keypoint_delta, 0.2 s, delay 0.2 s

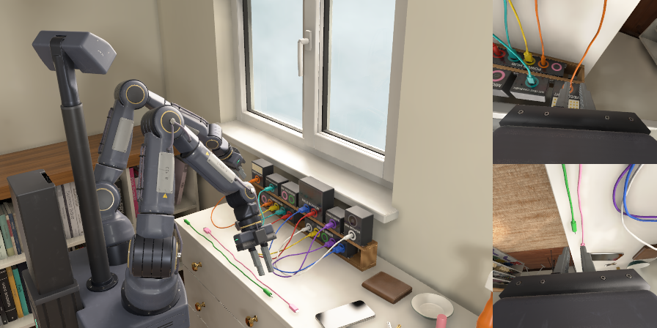R 22 846 1231, 28 83 -47, 85 1 52, 21. L -53 782 1760, 39 83 39, -70 0 71, 18. Base. Camera 927, -2 39 92, 100 4 0

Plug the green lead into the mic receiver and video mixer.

R499527500500500501500500501 L472493465460499514474500533 B500500500
